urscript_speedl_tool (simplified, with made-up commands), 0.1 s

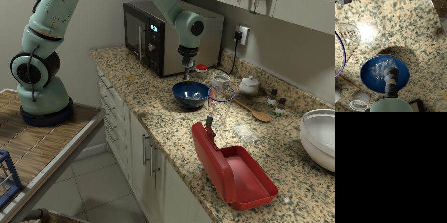R 86 422 869, 0 100 0, -100 0 -8, 40. Camera 592, 2 55 83, 100 -4 0

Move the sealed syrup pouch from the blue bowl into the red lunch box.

speedl(in_tool([-0.196, -0.091, 0.113, 0.00, 0.00, -0.15]), a=5)
rq_move(0)
